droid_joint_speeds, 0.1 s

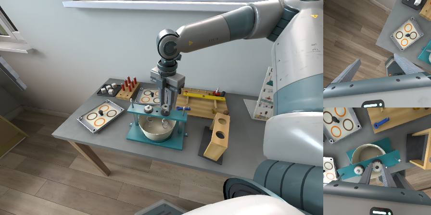R joints 122 42 -114 123 -71 77 -45, 488 -195 196, 0 1 -100, -88 -48 0, 33. L joints 118 44 -105 72 -73 100 -152, 679 387 312, 0 0 -100, 0 -100 0, 128. Torso joints 639. Base. Head -22 44. Camera 132 -30 568, 66 -27 -70, -37 -93 0

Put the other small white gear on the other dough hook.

[-0.05, 0.00, -0.02, 0.03, -0.06, -0.04, 0.04, 0.83, 0.00, 0.00, 0.00, 0.00, 0.00, 0.00, 0.00, 0.00, 0.000, 0.000, 0.000, 0.00, 0.00, 0.00]
